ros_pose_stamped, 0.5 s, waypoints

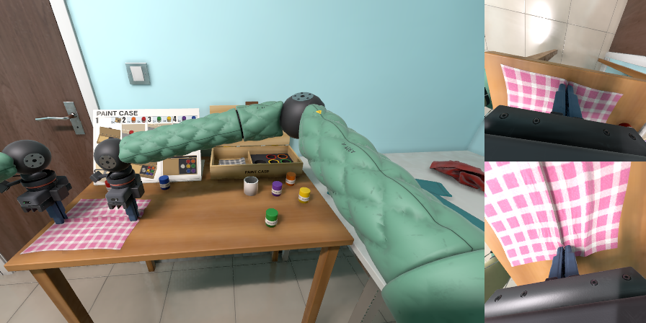R 690 190 814, 0 0 -100, 98 -20 0, 3. L 729 403 813, 0 0 -100, 98 -19 0, 3. Base. Camera 149 -18 1245, 86 -22 -45, -24 -97 1
right_pose: {position: {x: 0.6896, y: 0.1904, z: 0.8135}, orientation: {x: 0.774, y: 0.633, z: 0.000, w: 0.001}}
right_gripper: {position: 0.0028}
left_pose: {position: {x: 0.7293, y: 0.4033, z: 0.8135}, orientation: {x: -0.773, y: -0.635, z: -0.001, w: 0.001}}
left_gripper: {position: 0.0026}
base: {forward: 0.0000, left: 0.0000, turn_left: 0.000}

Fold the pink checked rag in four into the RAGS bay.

right_pose: {position: {x: 0.6897, y: 0.1902, z: 0.8300}, orientation: {x: 0.774, y: 0.633, z: -0.002, w: 0.001}}
right_gripper: {position: 0.0052}
left_pose: {position: {x: 0.7297, y: 0.4042, z: 0.8310}, orientation: {x: -0.773, y: -0.635, z: 0.000, w: 0.000}}
left_gripper: {position: 0.0052}
base: {forward: 0.0000, left: -0.0001, turn_left: 0.000}
